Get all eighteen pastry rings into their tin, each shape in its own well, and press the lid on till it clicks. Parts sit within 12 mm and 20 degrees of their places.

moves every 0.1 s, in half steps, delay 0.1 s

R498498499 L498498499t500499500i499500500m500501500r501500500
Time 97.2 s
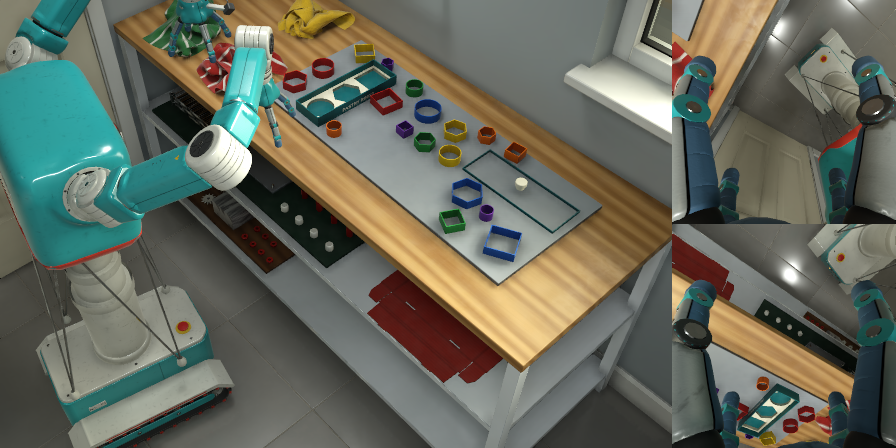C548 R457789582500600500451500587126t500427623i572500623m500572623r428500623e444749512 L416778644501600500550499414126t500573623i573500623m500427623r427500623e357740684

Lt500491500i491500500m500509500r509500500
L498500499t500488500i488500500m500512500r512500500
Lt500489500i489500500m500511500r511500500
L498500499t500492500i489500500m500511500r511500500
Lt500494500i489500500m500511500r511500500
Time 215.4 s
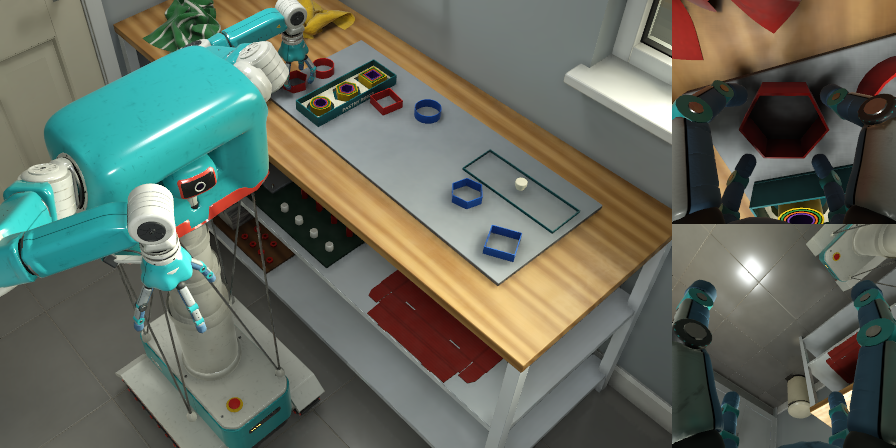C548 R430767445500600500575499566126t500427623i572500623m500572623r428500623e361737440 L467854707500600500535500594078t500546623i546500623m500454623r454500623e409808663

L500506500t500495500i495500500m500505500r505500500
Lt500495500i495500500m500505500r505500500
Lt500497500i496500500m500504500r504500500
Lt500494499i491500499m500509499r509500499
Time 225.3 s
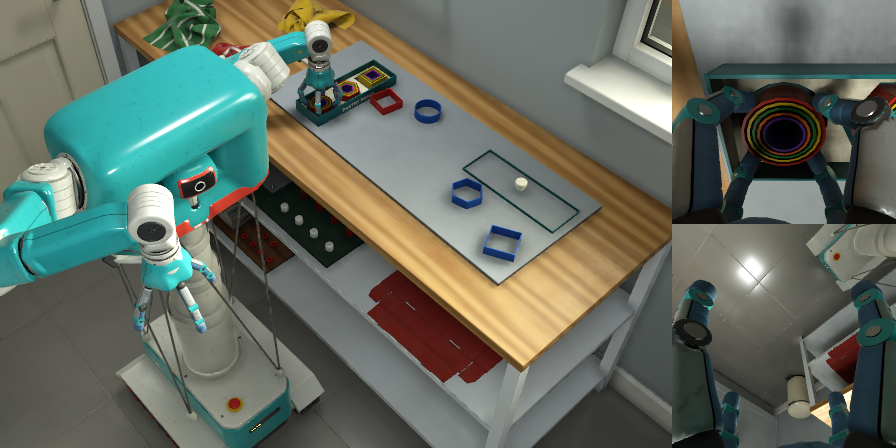C548 R430767445500600500575499566126t500427623i572500623m500572623r428500623e361737440 L486854678500600500509500600065t500539623i539500623m500461623r461500623e417818662

Lt500503500i503500500m500497500r497500500
L500498500t500504500i504500500m500496500r496500500
Li503500500
L500494500
L500474500
L502456497t500504500i504500500m500496500r496500500
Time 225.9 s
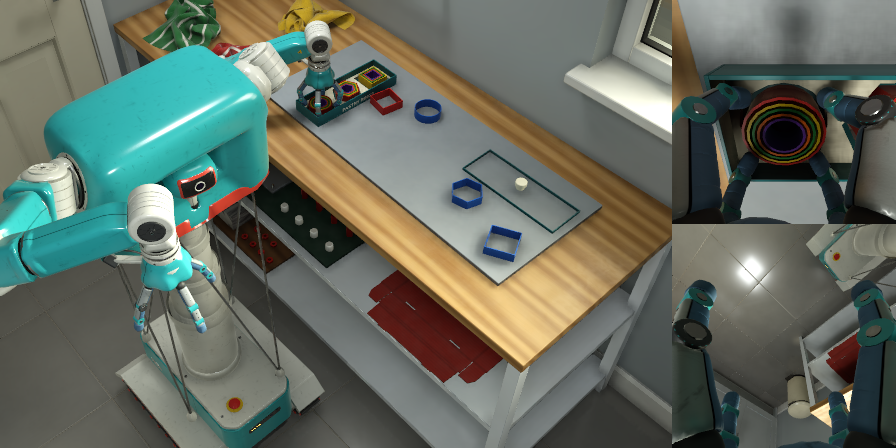C548 R430767445500600500575499566126t500427623i572500623m500572623r428500623e361737440 L486854678500600500509500600072t500543623i543500623m500457623r458500623e417818662

L523458482500502500500t500507500i507500500m500492500r492500500
L544472463498504499500i507500500m500493500e537486534
L566486446498506499500e558476547
L577494435500506500500e575478549
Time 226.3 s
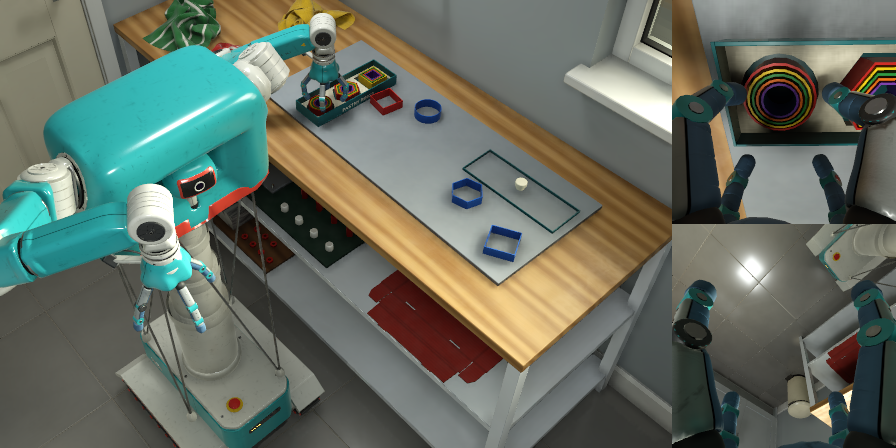C548 R430767445500600500575500566126t500427623i572500623m500572623r428500623e361737440 L493846673500600500511500599085t500549623i549500623m500451623r451500623e425814670

L580498430500506500500e589478547
L582498428500506500500e602486537
L582498428499506502500e608484531
L582498428498506499500e613474525
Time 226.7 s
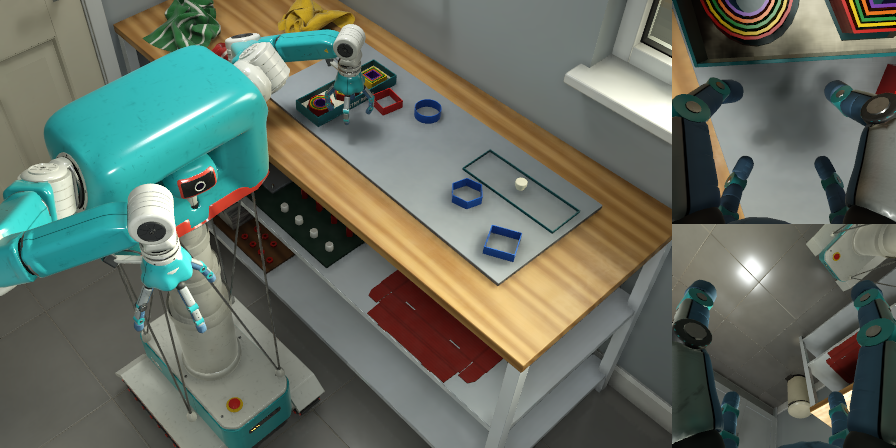C548 R430767445500600500575499566126t500427623i572500623m500572623r428500623e361737440 L508846660500600501515499599087t500550623i550500623m500450623r450500623e441811678

L579498429498506499500e613474515
L579498429500504500500e615474504
L580498427500504500500e618472494
L578498426500506500500e618466484
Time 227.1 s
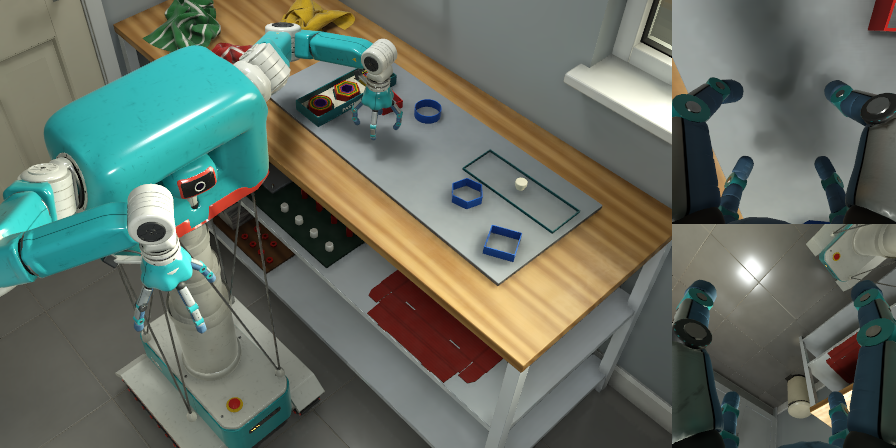C548 R430767445501600500575499566126t500427623i572500623m500572623r428500623e361737440 L529846642500600501519499598087t500550623i550500623m500450623r450500623e472804681

L577498425498506499500e611464476
L577498425498506499500
L577500425500506500500
L577498425500506500500
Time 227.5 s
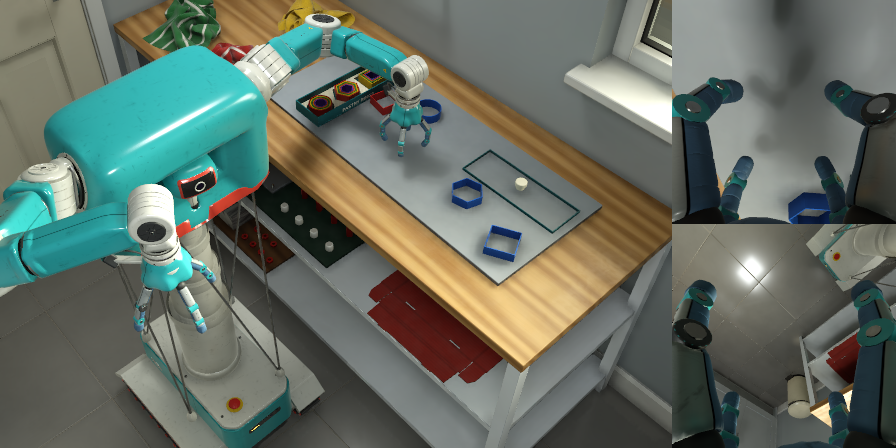C548 R430767445500600500575499566126t500427623i572500623m500572623r428500623e361737440 L546846626500600500524500597087t500550623i550500623m500450623r450500623e496798674

L577498425498506499500
L575498423498506499500
L573498422498506499500
L573498422498506499500
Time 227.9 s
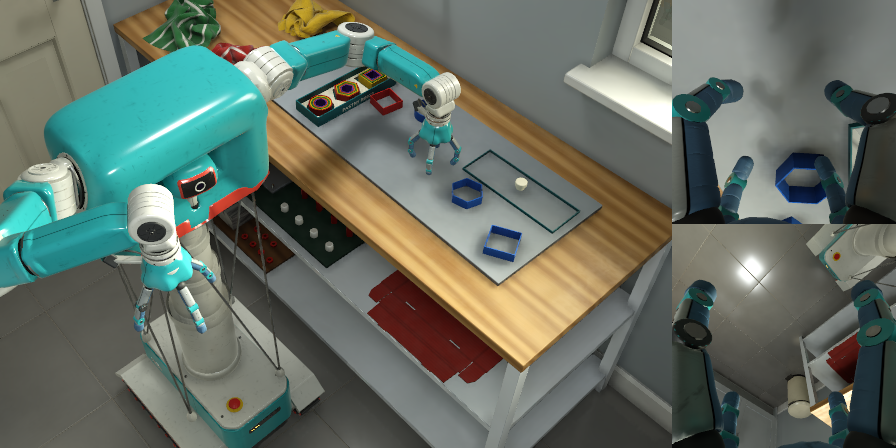C548 R430767445500600500575499566126t500427623i572500623m500572623r428500623e361737440 L563846609499600500528500596087t500550623i550500623m500450623r450500623e515797659

L567500428500506497500
L558502436501506498500
L541508453500506500500
L525512472498506499500
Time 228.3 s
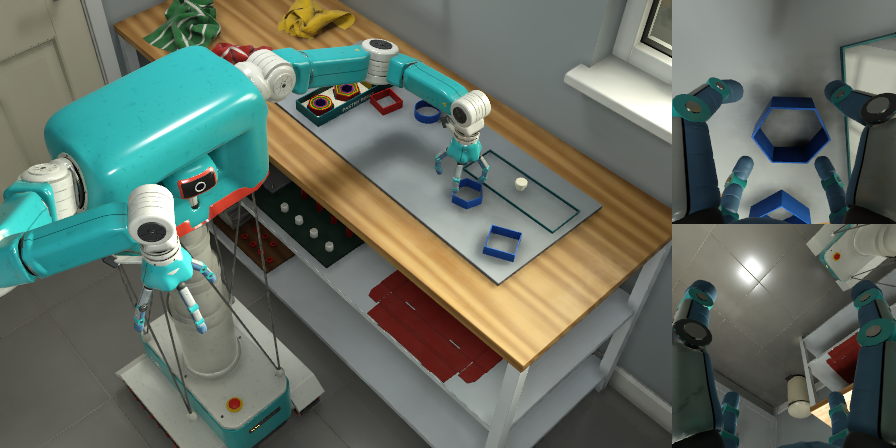C548 R430768445500600500575499566126t500427623i572500623m500572623r428500623e361737440 L577847595499600501532499595087t500550623i550500623m500450623r450500623e526799644

L508508489
L501500498
hold
hold
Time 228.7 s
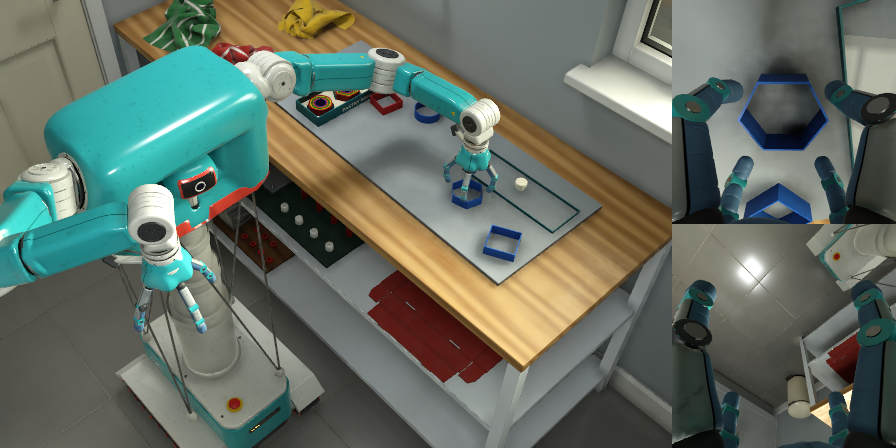C548 R430768445500600500575499566126t500427623i572500623m500572623r428500623e361737440 L579849592500600500534500594087t500550623i550500623m500450623r450500623e526800642

hold
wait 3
L497510500
L497520500
L497524500e494522495
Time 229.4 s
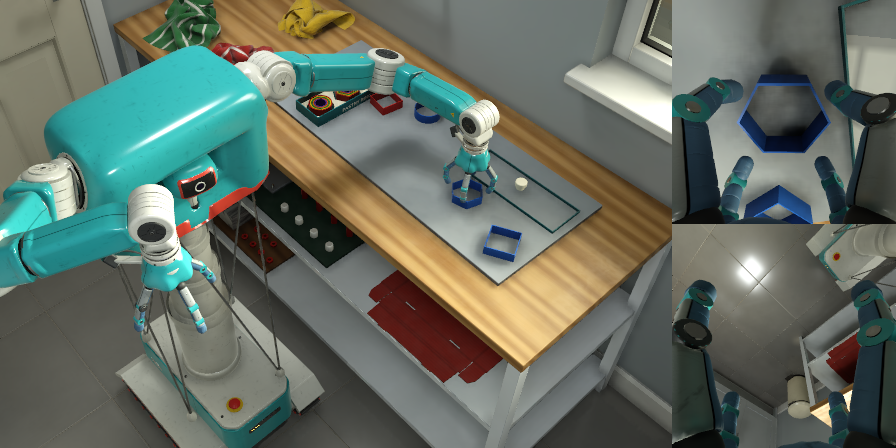C548 R430768445500600500575499566126t500427623i572500623m500572623r428500623e361737440 L579851592500600500534500594087t500550623i550500623m500450623r450500623e526801642

L500518500t500495500i496500500m500504500r504500500e494520495
L500512500t500494500i495500500m500505500r505500500e497508498
L499504502i495500500m500505500r505500500
Lt500496500i495500500m500505500r505500500
